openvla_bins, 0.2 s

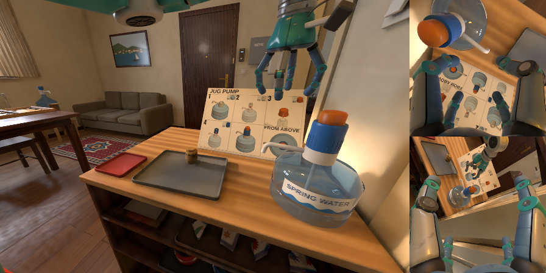R 260 -189 -143, -13 14 98, 97 -16 15, 126, tips 0 -73 123, 72 0 123, 0 72 123, -72 0 123. L 176 -105 303, 12 87 49, -61 45 -65, 73, tips 0 43 123, 43 0 123, 0 -43 123, -44 0 123. Head 35 22. Camera 294, 0 -93 -37

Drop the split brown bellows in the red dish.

128 128 128 128 128 128 255 128 128 128 128 128 128 128 128 128 128 128 128 95 122 142 136 116 109 150 128 128 128 128 128 128 128 128 128 128 128 128 128 128
